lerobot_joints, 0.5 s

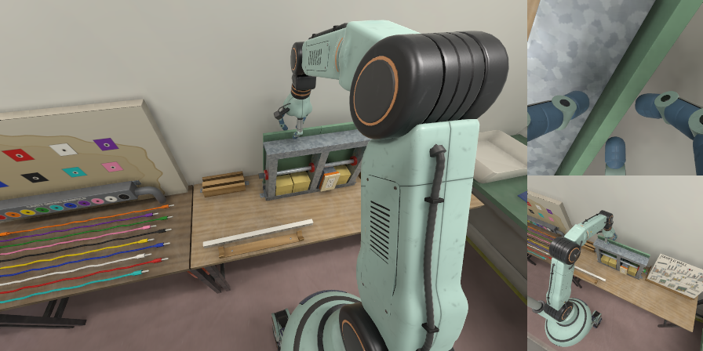R joints 3 26 78 0 62 -2, 589 -33 336, 15 -2 -99, 99 -2 15, 42, tips 0 -32 146, 23 14 147, -24 14 147. Torso joints 311. Base. Head -12 50. Camera 45 194 759, 63 -13 -77, -21 -98 0
{"j1.pos": 3.0, "j2.pos": 25.6, "j3.pos": 78.3, "j4.pos": -0.3, "j5.pos": 62.2, "j6.pos": -1.5, "grip.pos": 29, "thumb_x.pos": 0.0, "thumb_y.pos": -32.0, "thumb_z.pos": 146.4, "index_x.pos": 23.2, "index_y.pos": 13.8, "index_z.pos": 146.7, "middle_x.pos": -23.8, "middle_y.pos": 14.0, "middle_z.pos": 146.8, "t1.pos": 310.6, "forward.pos": 0.0, "left.pos": 0.0, "turn_left.pos": 0.0, "pan.pos": -11.9, "tilt.pos": 50.1}

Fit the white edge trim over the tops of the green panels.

{"j1.pos": 3.1, "j2.pos": 23.6, "j3.pos": 75.7, "j4.pos": -0.3, "j5.pos": 66.8, "j6.pos": -1.6, "grip.pos": 28, "thumb_x.pos": 0.0, "thumb_y.pos": -27.8, "thumb_z.pos": 146.6, "index_x.pos": 23.7, "index_y.pos": 14.1, "index_z.pos": 146.8, "middle_x.pos": -23.6, "middle_y.pos": 13.7, "middle_z.pos": 146.5, "t1.pos": 310.6, "forward.pos": -0.1, "left.pos": 0.0, "turn_left.pos": 0.0, "pan.pos": -11.9, "tilt.pos": 50.1}
